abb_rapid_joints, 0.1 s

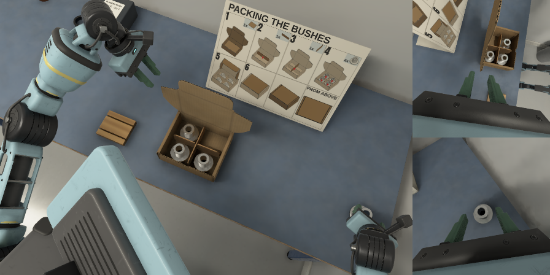R joints 97 82 -49 97 -111 73 33, 563 -582 80, 57 -19 -80, -33 -94 -1, 64. L joints 135 14 -62 43 -81 104 -54, 656 110 224, 1 -47 -88, -100 1 -1, 30. Torso joints 308. Base. Camera 298 -209 990, 31 14 -94, 40 -92 0
T_ROB_R: MoveAbsJ [96.8,82.3,-49.0,96.7,-111.1,73.3,32.8], vmax, fine, tool0;
T_ROB_R: g_MoveTo 63.6;
T_ROB_L: MoveAbsJ [135.4,13.9,-61.7,42.6,-80.8,103.9,-53.6], vmax, fine, tool0;
T_ROB_L: g_MoveTo 30.1;
Set_torso [308.0];
Set_base [0.0,0.0,0.0];

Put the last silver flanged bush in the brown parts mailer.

T_ROB_R: MoveAbsJ [96.2,81.1,-51.9,94.9,-112.5,69.8,33.1], vmax, fine, tool0;
T_ROB_L: MoveAbsJ [135.4,14.0,-61.7,42.8,-80.8,103.9,-53.5], vmax, fine, tool0;
Set_base [0.1,0.2,0.0];
